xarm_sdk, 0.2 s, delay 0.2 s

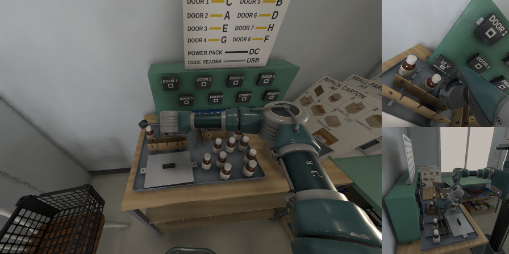R 592 116 119, 16 2 -99, 98 13 16, 14, tips 15 32 125, 24 61 125, 6 61 126, -10 40 66, -21 40 60. Base. Camera 137 2 580, 72 3 -69, 4 -100 0
arm.set_servo_cartesian([592.4, 115.9, 118.6, 170.5, 0.1, 97.7])
arm.set_gripper_position(124)
arm.move_thumb(15.1, 32.1, 124.5)
arm.move_index(23.7, 61.3, 125.3)
arm.move_middle(6.0, 60.8, 125.5)
arm.move_ring(-10.0, 40.1, 65.9)
arm.move_little(-21.3, 39.5, 59.8)
base.move(0.0, 0.0, 0.0)

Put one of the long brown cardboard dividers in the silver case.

arm.set_servo_cartesian([589.8, 115.1, 81.5, 170.1, 0.1, 98.2])
arm.set_gripper_position(88)
arm.move_thumb(15.2, 35.1, 124.5)
arm.move_index(23.7, 58.3, 125.3)
arm.move_middle(6.0, 57.8, 125.5)
arm.move_ring(-10.1, 40.3, 66.5)
arm.move_little(-21.0, 39.6, 59.9)
base.move(0.1, 0.1, 0.0)
